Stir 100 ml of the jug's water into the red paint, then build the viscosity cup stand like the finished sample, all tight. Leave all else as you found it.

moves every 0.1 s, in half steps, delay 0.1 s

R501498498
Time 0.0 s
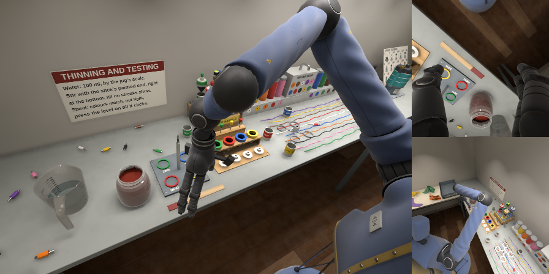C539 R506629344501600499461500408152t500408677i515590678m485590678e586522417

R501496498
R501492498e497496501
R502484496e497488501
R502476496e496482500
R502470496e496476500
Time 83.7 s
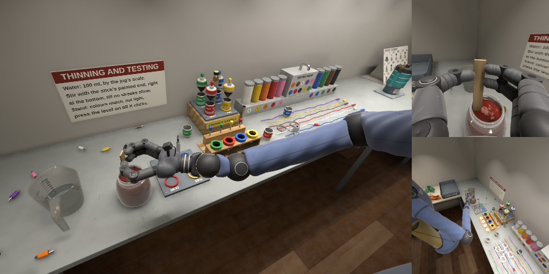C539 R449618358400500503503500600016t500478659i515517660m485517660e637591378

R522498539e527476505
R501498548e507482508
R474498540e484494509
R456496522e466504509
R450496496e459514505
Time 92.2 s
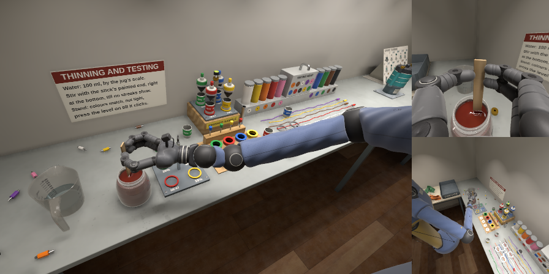C539 R442618365400500503503499600016t500478659i515517660m485517660e631590381

R508498447e503514490
R530498457e526502489
R544498478e541492492
R547500505e548480496
R539498528e540476501
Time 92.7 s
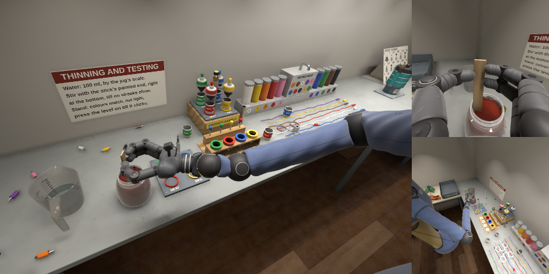C539 R450618358400500503503500600016t500478659i515517660m485517660e637590379

R517498543e522476505
R491500545e500486509
R467496537e475496512
R453496516e461508509
R452496488e458518502
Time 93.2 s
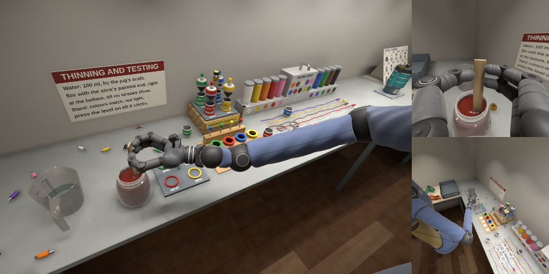C539 R446619368400500503503500600016t500478659i515517660m485517660e635588381

R463496467e465520497
R484496450e482518495
R507496449e502512492
R530498457e526504489
R544498478e541492491
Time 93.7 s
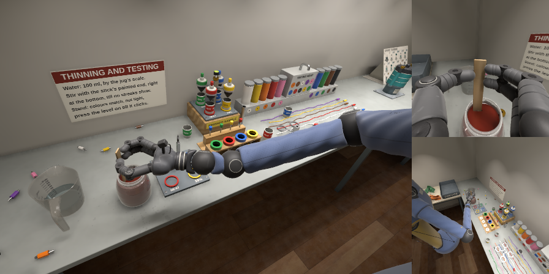C539 R444618358400500503503500600016t500478659i515517660m485517660e633592379

R548500503e548480496
R539500528e540476501
R517500543e521478507
R490496547e499484511
R467496537e476496510
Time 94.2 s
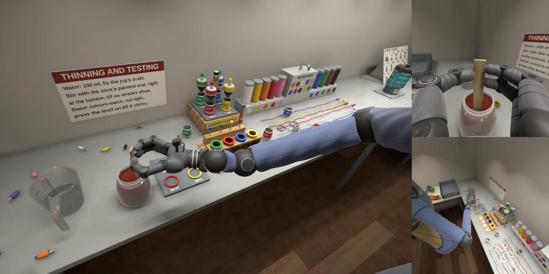C539 R451618366400500503503500600016t500478659i515517660m485517660e639587380

R454498514e462508507
R452496488e458518502
R462496468e466520500
R483496452e482518495
R507498449e503512490
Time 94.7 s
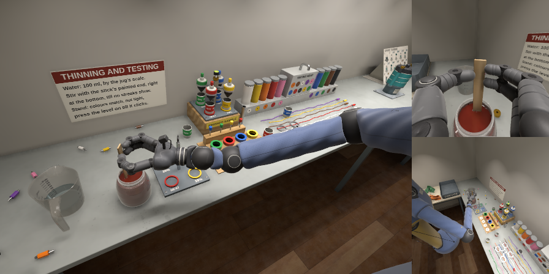C539 R442619363400500503503500600016t500478659i515517660m485517660e631591380

R530498457e526504489
R545498476e541492492
R548500503e548480496
R539498528e540474501
R516498545e522478505
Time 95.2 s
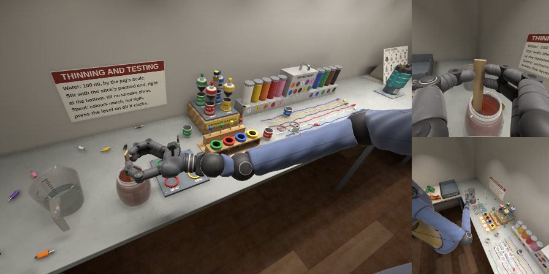C539 R452619360400500503503500600016t500478659i515517660m485517660e639589379

R490496547e500486509
R468496535e476498510
R454498514e461508509
R452496488e457516504
R462496468e464520499
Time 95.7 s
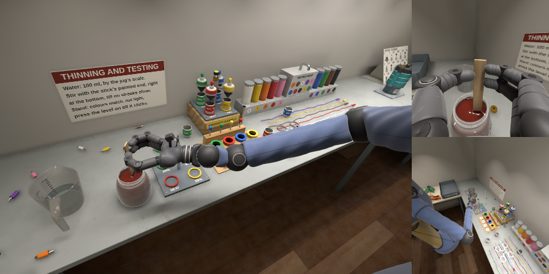C539 R444619367400500503503500600016t500478659i515517660m485517660e633589381

R484496450e483520493
R507498449e503514490
R529498459e525502491
R544498478e541492492
R548500503e548480496
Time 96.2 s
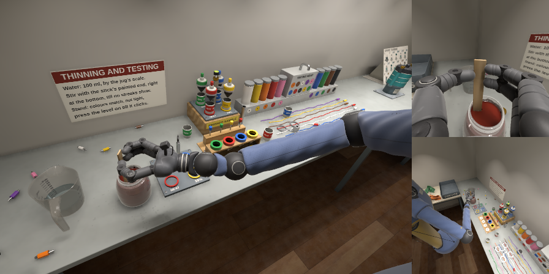C539 R447618357400500503503500600016t500478659i515517660m485517660e635591379

R539498528e540474501
R517498543e522476505
R491498545e500486509
R468496535e476498510
R453496516e461508509
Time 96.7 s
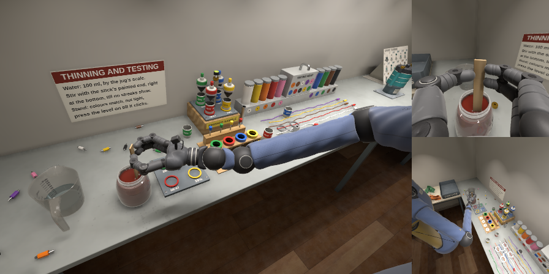C539 R449619367400500503503500600016t500478659i515517660m485517660e638587380

R451496490e457516504
R462498468e464520499
R484496450e483520493
R499496452e498514492
R503498470e501508494
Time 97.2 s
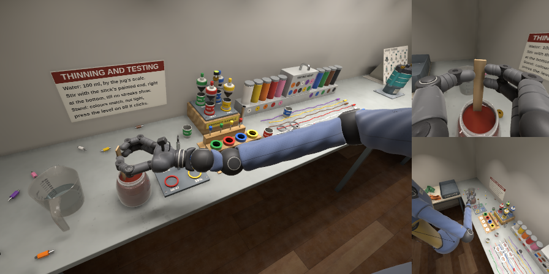C539 R442618360400500503503499600016t500478659i515517660m485517660e631592380

Re501502498
hold
R499498497
hold
R514496491
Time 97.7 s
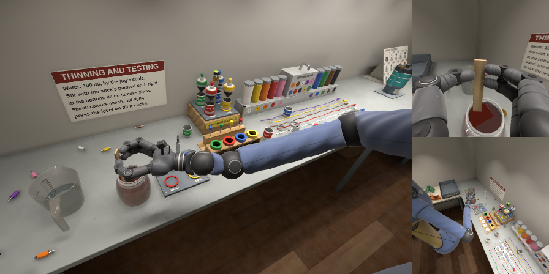C539 R442619359400500503503500600016t500478659i515517660m485517660e630592380

R535498482
R547498489
R549498510e546476500
R532498533e534472505
R508498548e514478508
